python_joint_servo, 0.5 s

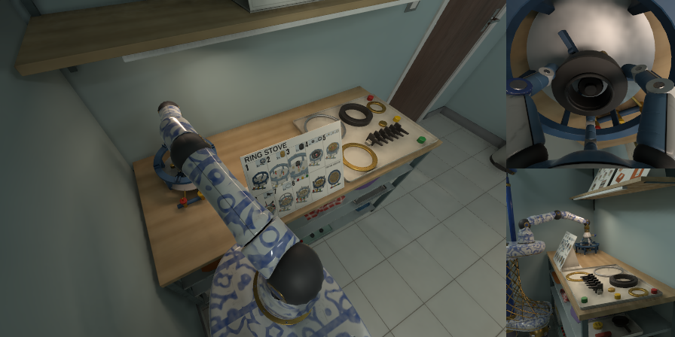R joints -19 71 -28 45 29 68 146, 689 97 876, -1 1 -100, -86 -52 0, 102, tips 0 -59 147, 49 29 147, -53 30 147. Torso joints 582. Base. Camera 8 117 1600, 55 -28 -79, -46 -89 0
arm.servo_j([-0.329, 1.248, -0.491, 0.792, 0.510, 1.195, 2.553])
arm.gripper.move(0.102)
arm.move_thumb(0.000, -0.059, 0.147)
arm.move_index(0.049, 0.029, 0.147)
arm.move_middle(-0.053, 0.030, 0.147)
torso.move(0.582)
base.move(0.000, 0.000, 0.000)

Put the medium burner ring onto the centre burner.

arm.servo_j([-0.328, 1.259, -0.487, 0.798, 0.512, 1.177, 2.550])
arm.gripper.move(0.087)
arm.move_thumb(-0.001, -0.030, 0.144)
arm.move_index(0.012, 0.009, 0.139)
arm.move_middle(-0.012, 0.008, 0.139)
